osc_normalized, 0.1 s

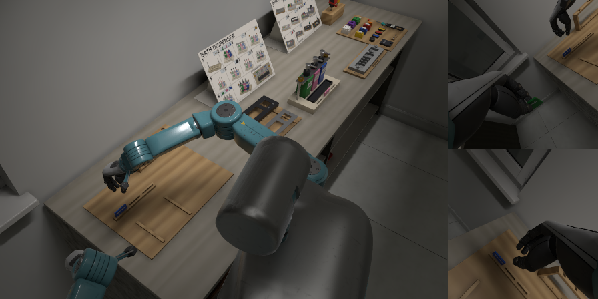R 642 -150 154, -1 0 -100, 100 -2 -1, 16, tips 15 31 125, 24 63 126, 6 62 126. L 480 167 243, 0 0 -100, -98 19 0, 0, tips 15 -38 124, 25 -53 126, 7 -55 125. Base. Camera 6 416 1139, 29 -64 -72, -91 -42 1

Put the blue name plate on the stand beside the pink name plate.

[0.030, 0.018, -0.129, 0.002, 0.003, -0.077, 0.66, 0.000, 0.000, 0.000, 0.000, 0.000, 0.000, 0.000, 0.000, 0.000, 0.000, 0.000, 0.000, 0.000, 0.000, 0.000, 1.00, 0.000, 0.000, 0.000, 0.000, 0.000, 0.000, 0.000, 0.000, 0.000, 0.000, 0.000, 0.000]
